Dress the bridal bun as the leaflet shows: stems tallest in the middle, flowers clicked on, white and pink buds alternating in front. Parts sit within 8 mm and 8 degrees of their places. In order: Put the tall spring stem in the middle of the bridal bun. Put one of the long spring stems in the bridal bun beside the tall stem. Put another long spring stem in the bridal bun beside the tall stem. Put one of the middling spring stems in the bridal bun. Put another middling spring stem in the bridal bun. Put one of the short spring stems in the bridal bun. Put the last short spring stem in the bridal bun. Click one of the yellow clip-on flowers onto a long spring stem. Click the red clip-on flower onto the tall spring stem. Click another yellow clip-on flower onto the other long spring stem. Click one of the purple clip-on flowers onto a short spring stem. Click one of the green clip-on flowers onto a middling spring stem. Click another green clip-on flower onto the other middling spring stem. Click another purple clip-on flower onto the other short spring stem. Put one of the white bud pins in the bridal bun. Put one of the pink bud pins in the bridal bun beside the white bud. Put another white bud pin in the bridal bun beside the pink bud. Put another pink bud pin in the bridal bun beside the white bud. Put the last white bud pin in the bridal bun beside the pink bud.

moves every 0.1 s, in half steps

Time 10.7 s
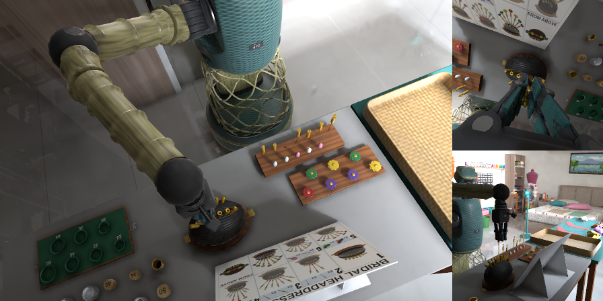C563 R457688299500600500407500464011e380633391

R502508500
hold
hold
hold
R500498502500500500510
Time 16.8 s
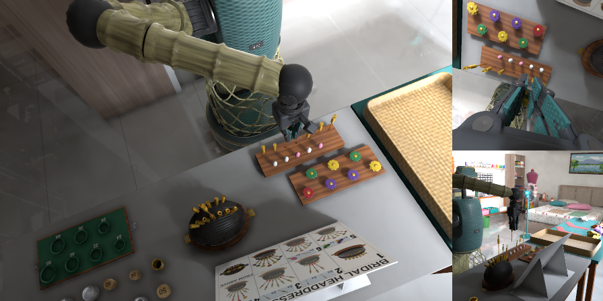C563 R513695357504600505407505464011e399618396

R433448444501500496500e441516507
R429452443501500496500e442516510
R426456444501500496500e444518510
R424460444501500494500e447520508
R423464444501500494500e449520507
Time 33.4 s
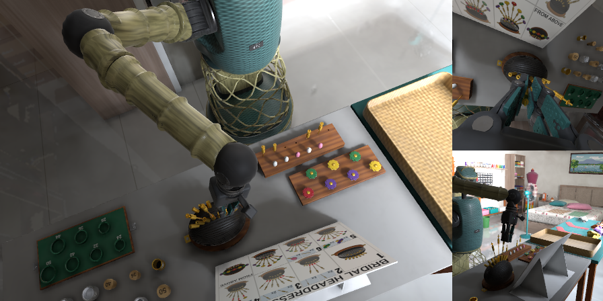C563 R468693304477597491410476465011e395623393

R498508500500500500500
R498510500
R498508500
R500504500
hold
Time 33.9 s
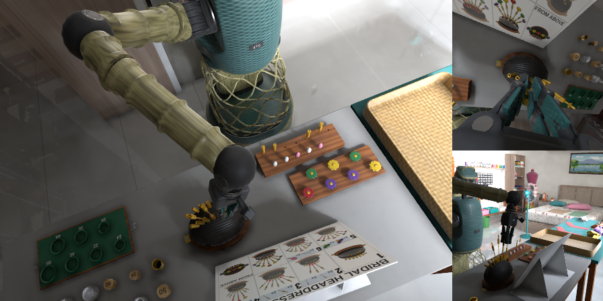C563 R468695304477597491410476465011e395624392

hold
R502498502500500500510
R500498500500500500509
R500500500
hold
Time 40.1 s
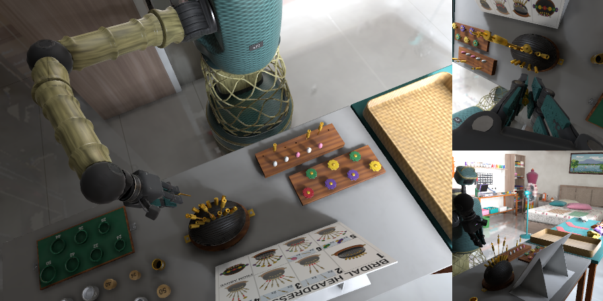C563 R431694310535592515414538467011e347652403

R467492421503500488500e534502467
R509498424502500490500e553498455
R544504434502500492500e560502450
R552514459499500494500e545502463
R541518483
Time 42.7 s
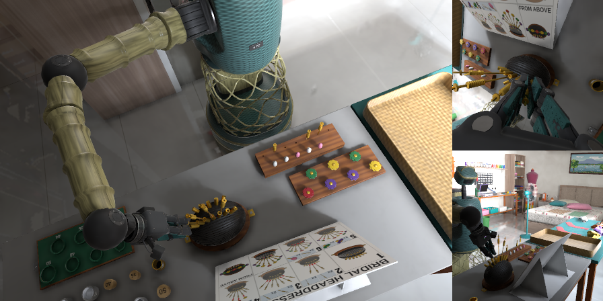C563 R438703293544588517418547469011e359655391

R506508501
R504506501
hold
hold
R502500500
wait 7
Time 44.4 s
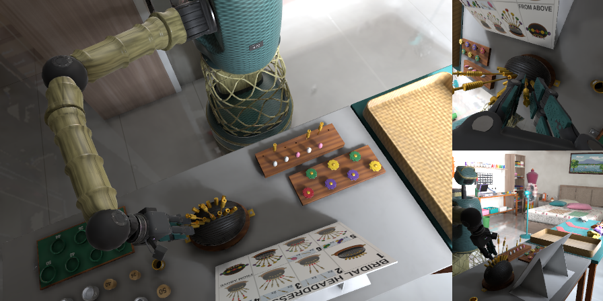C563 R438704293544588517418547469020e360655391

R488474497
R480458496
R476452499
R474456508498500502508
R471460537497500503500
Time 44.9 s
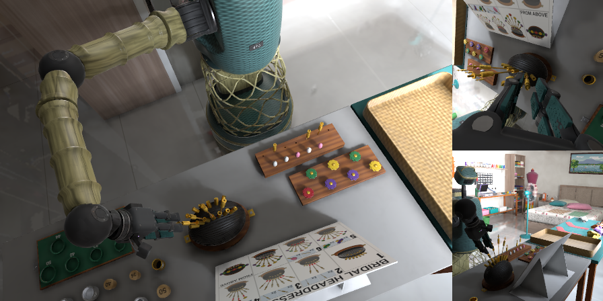C563 R432694293544589516417546468028e359652393

R477464567499500506500e449494544
R503468587498500510500e451492546
R537474590498500510500e466484540
R567482583498500510500e488476524
R584486572498498510500e508470510
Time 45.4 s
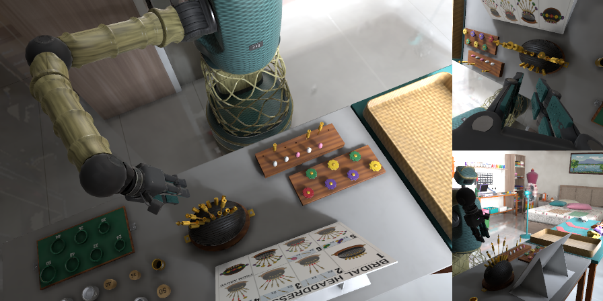C563 R438687313537592513414540468028e348648404

R592492564500498510500e524466501
R595496559498500510500e534462495
R596498555498500510500e541460493
R599498553498500510500e550456489
R601504552498500510500e556456488
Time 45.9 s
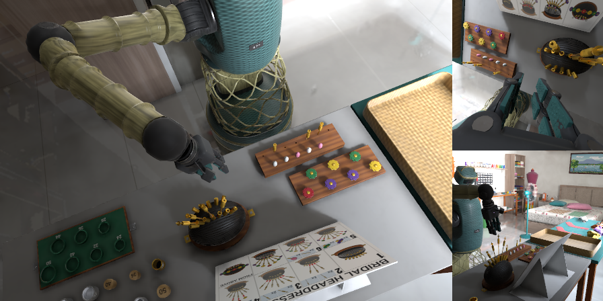C563 R466686330527596511410529466028e358637403

R600506549498500508500e560458487
R600508549498500508500e564458488
R598510549496500509500e569458487
R600512549496500509500e574458488
R599514551498498508500e578460489
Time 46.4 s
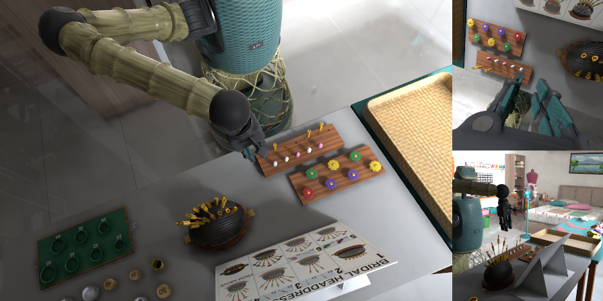C563 R493689344518598508408520465028e377625400

R597518553498498508500e582462492
R593520552496500509500e582464492
R592522554496500509500e585466495
R592524556498500508500e589468497
R590528557498500508500e591474498
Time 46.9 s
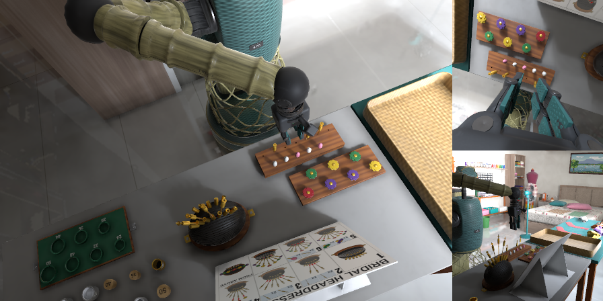C563 R518695358509599506407510465028e401615398

R588530557496500507500e592476500
R587536559496500507500e596480501
R583542560498500510500e598484504
R579550557498500510500e598490504
R569552550496500507500e587496503
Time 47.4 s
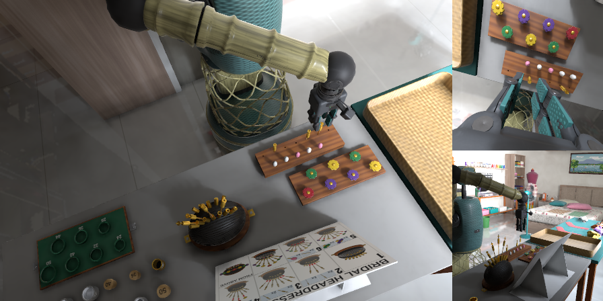C563 R541707374499600503407501464028e428610398

R545550535
R522544519500500502500
R506524508
R502506502
hold
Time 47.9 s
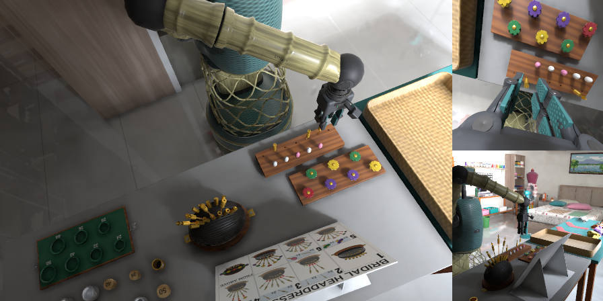C563 R546714378498600502407499464028e438610398

hold
hold
R500504500
R500520498
R501538496500498498500
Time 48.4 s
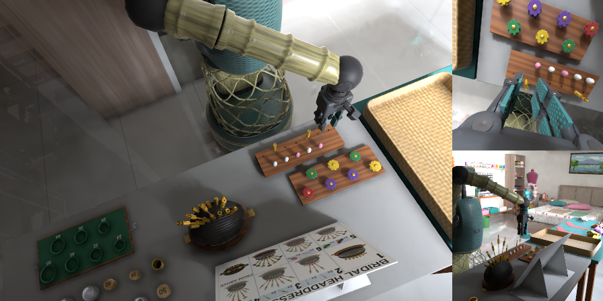C563 R546716377498600502407499464028e438611398

R500548498e506520481
R498548500e508520481
R500540500
R500534502
R500518502
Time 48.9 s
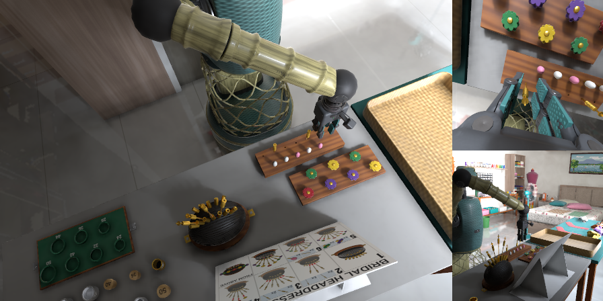C563 R545729377499600503407500464028e441615394

R500504500
R500498500
R500500500500500500472
R500500500
hold
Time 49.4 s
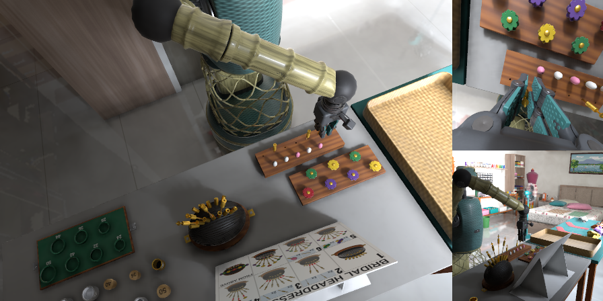C563 R545729377499600503407500464011e441615394

hold
hold
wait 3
R502474500
R502448498e485486511
R507428489500500502500e491484512
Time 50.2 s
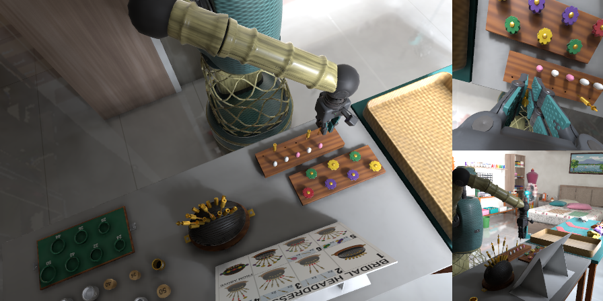C563 R546721377499600503407500464011e439614395

R508422475499500506500e500484516
R502420453496500509500e507486516
R488426436493500513500e508488512
R464438424493500515500e496490509
R441452423493500515500e482492506
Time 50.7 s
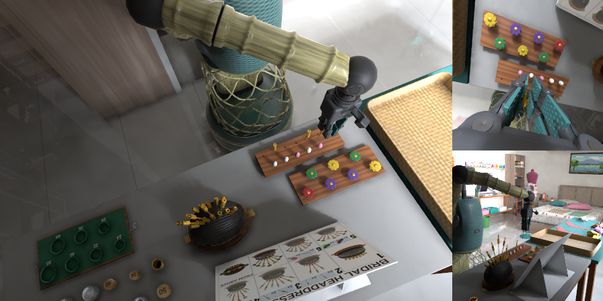C563 R541702361489599498407489464011e439610398

R426460426493500515500e472492506
R419466431493500515500e468492507
R415474432493500515500e466494505
R413478431493500515500e466496505
R411482433493500515500e469496503
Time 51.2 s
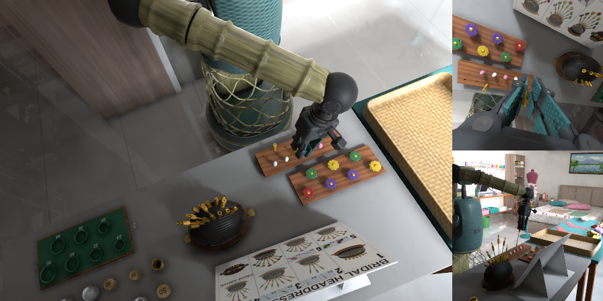C563 R519694342477597492410476465011e429609400

R413484433492500517500e471498502
R415488432492500517500e476502499
R414492427493500515500e476504497
R414496425493498515500e479506495
R416498426493498515500e483508492
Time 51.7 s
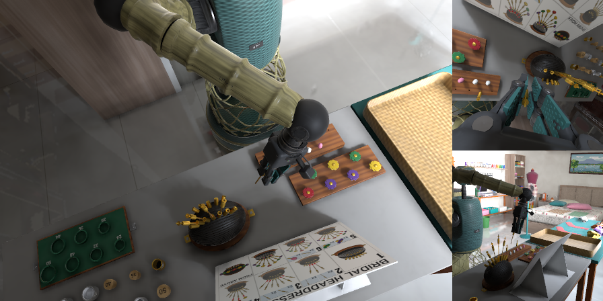C563 R495691323464592487414462466011e421609399

R420504427493500515500e486512491
R424512429493500515500e489514487
R440522448e489514487
R462528469497500505500e490512490
R482518488
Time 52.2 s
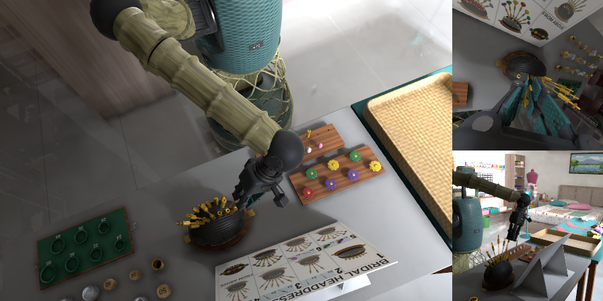C563 R480696309457589483417454468011e418613396

R495506497
hold
R500500500
hold
hold
R500502500
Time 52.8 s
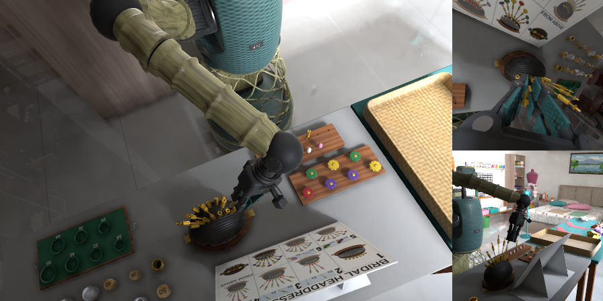C563 R479696309456588483418453468011e417613396

R500506500500498500500
R498510500
R498510500
R496508499
R496508499
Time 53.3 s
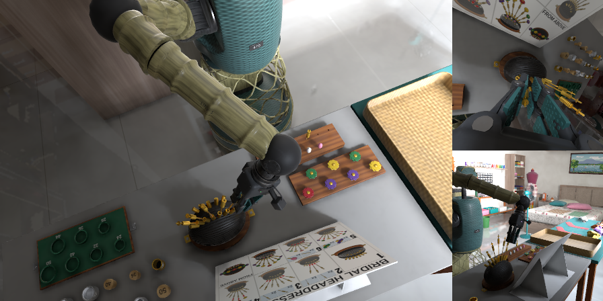C563 R479699308457588483418453467011e417614395

R496510499
R496510499
R496510499
R494510499
R494510499
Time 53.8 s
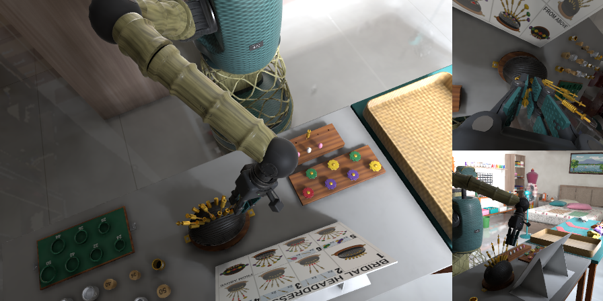C563 R477702308457588483418453467011e416615395

R496508499
R496508499
R496508499
R496506499e495506495
R498504500e495506495
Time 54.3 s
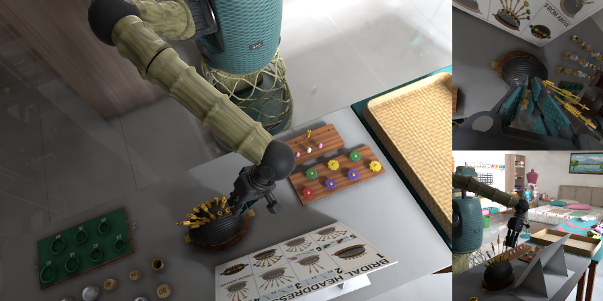C563 R476704307457588483418453467011e415615394

hold
hold
hold
R500498500500500500510
R500498500500500500509
hold
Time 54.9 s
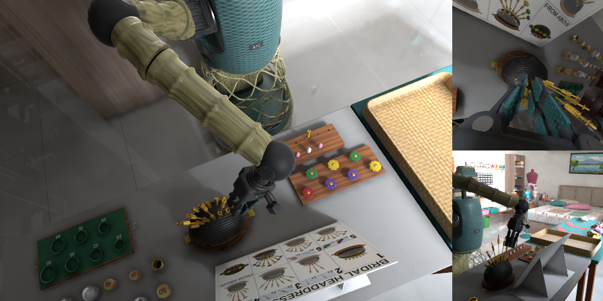C563 R476704307457588483418453467020e415616394

hold
R507488504
R517470508
R524456512
R526452512e514486511
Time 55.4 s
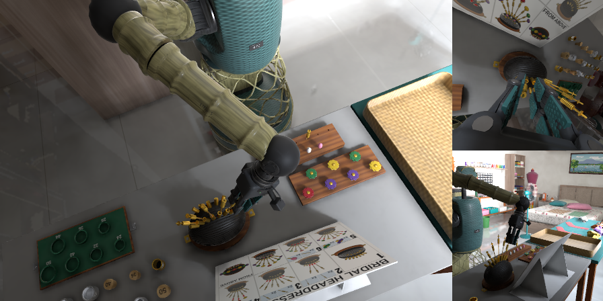C563 R479698308457588483418453467020e417614395

R529460525500500498508e506488512
R535478545504500493500
R538494566505500487500
R543510581508500483500
R542522585511500480500e468498507
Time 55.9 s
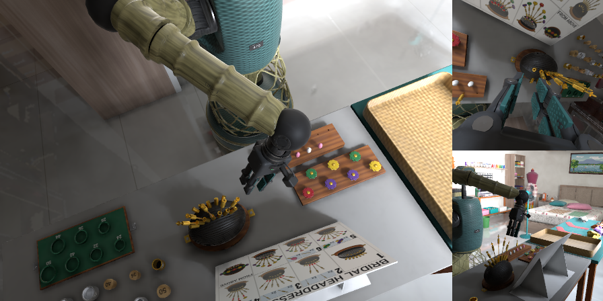C563 R489694322464592485414461466028e415609400

R542530587511502478500e463504502
R538534585511502480500e465506502
R538538586511500480500e467508501
R538542585511500478500e468510497
R537546582511500478500e469512493
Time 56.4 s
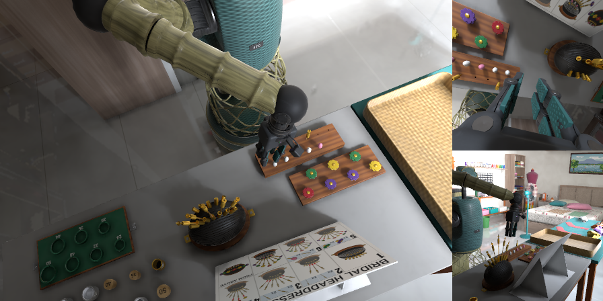C563 R500703346482598494409481464028e407611401

R534554577511502480500e472518488
R531560571511502480500
R525560555508500483500
R511554531505500489500
R505538513503500495500
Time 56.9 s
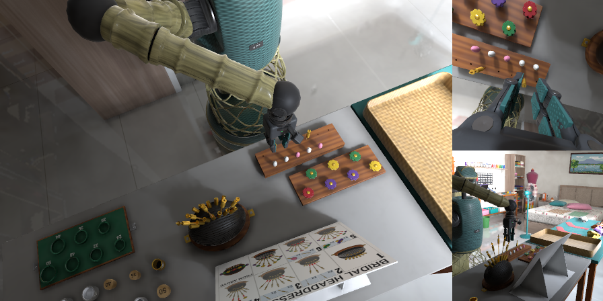C563 R506718362497600500407498464028e403614398

R501518504
hold
hold
hold
R500520500502500500500e503512488
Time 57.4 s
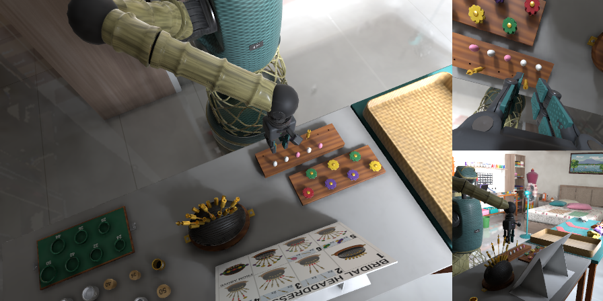C563 R507720362498600501407499464028e403615397

R500540502503500503500e509520479
R500548500
R500542500
R500538502
R500532502
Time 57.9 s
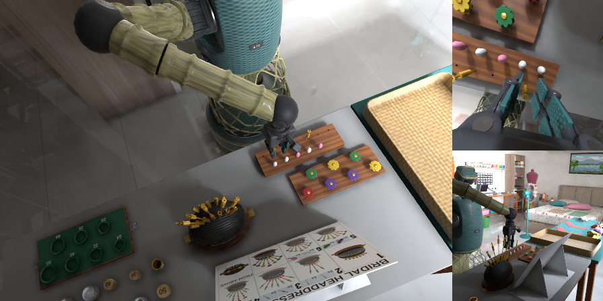C563 R506731363497600503407498463028e406619393

R500520500
hold
hold
R500498502500500500472
hold
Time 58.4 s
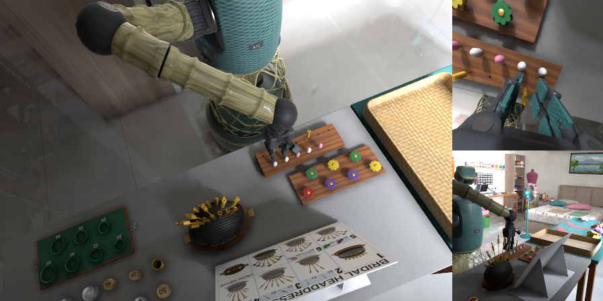C563 R506734363497600503407498463028e406620392

R502500500
hold
hold
R500500500
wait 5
R498500500
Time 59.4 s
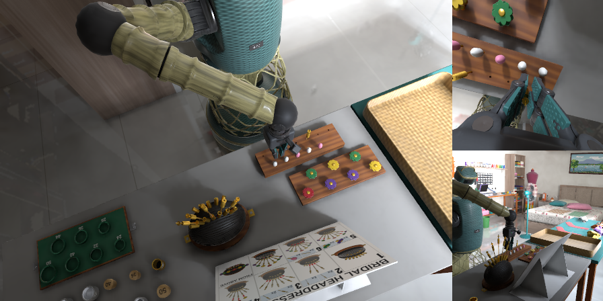C563 R506734363497600503407498464011e406620392

hold
hold
R500476498e493498503
R500452498
R495440493500500500500
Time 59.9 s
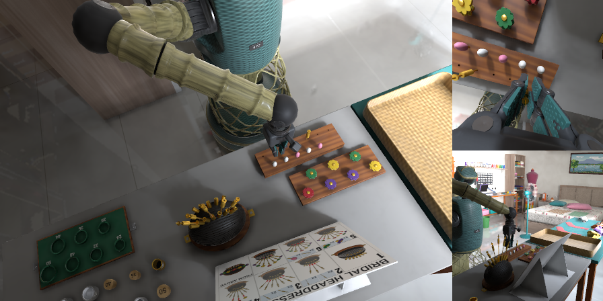C563 R506727362497600503407499464011e404619393

R487440485501500496500
R465444465504500491500e434514510
R442450450505500487500e408532506
R427458441506500483500e400542506
R423468442506500483500e404544509
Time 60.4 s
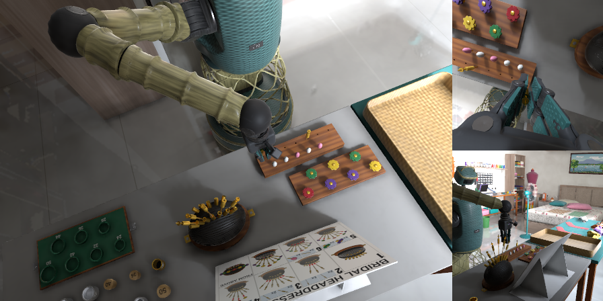C563 R492714350509599507407511464011e385623396

R421474441506500483500e408548510
R419478443505500485500e416550510
R417478442505500485500e420552511
R416482446505502485500e425552514
R415484450506502483500e429552517
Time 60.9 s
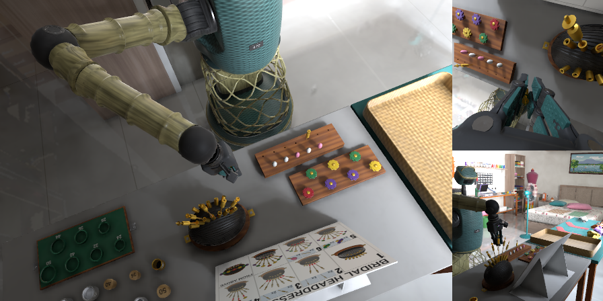C563 R469708335525596512410527466011e362637400

R415484450506500483500e435552516
R413486450505500485500e441552515
R413488452505500485500e447550515
R412490454505500485500e454548514
R411490451504500484500
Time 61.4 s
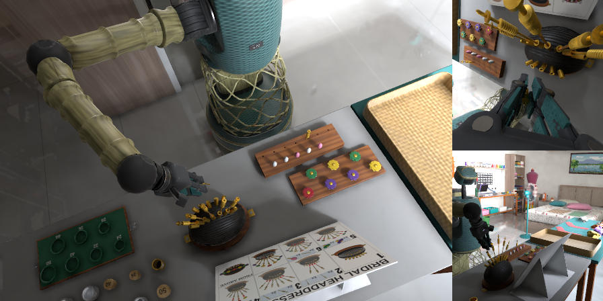C563 R447705323538591517415542467011e346652404

R413492450504500484500
R413492448506502483500
R418492445506502483500
R426494438505500485500e502528484
R444498428505500485500
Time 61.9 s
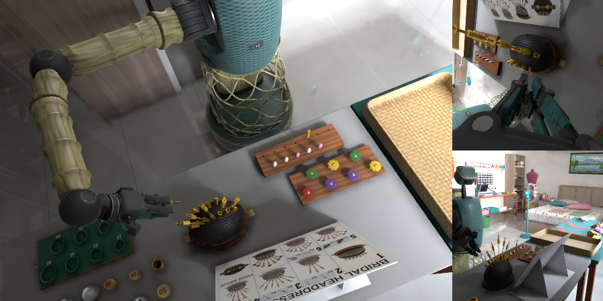C563 R422703305554581521424558471011e341661404

R469504421505500485500
R507508424503500486500
R539510435503502488500
R548514460
R540516485
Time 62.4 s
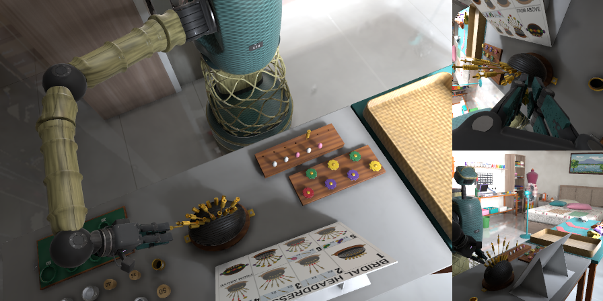C563 R424706289562575524430567473011e354662391

R525508499498500500500
hold
R500502500
hold
hold
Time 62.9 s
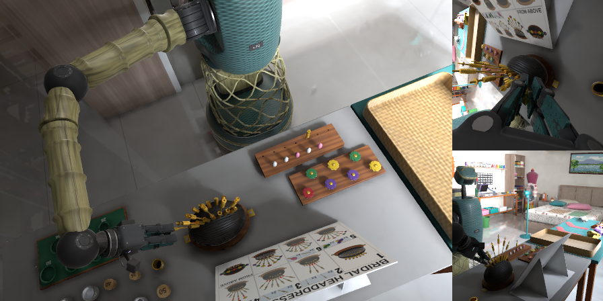C563 R427707289562575524431567473011e355663390

hold
R503496503
R503496503
hold
hold
hold
